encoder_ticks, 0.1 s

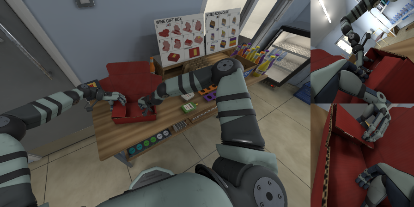R joints 113 25 50 107 29 17 -44, 523 -55 814, 3 2 -100, 86 51 3, 52, tips -10 -21 93, 19 43 104, 4 43 104, -10 46 102. L joints 103 29 47 70 -13 -59 -94, 541 62 877, -6 -41 -91, 16 89 -42, 64, tips 35 31 89, 17 -45 106, 3 -46 105, -11 -46 102. Torso joints 640. Base. Camera 123 -20 1367, 59 -18 -79, -28 -96 0
3337,2334,2616,3268,2382,2241,1548,52,-10,-21,93,19,43,104,4,43,104,-10,46,102,3217,2375,2587,2841,1898,1372,976,64,35,31,89,17,-45,106,3,-46,105,-11,-46,102,640,0,0,2048

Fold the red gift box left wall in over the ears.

3323,2327,2609,3260,2380,2237,1541,61,-9,-22,93,21,60,108,4,46,106,-11,47,102,3292,2308,2501,2871,1969,1430,957,61,36,27,93,18,-46,106,3,-45,105,-11,-46,102,639,0,0,2048
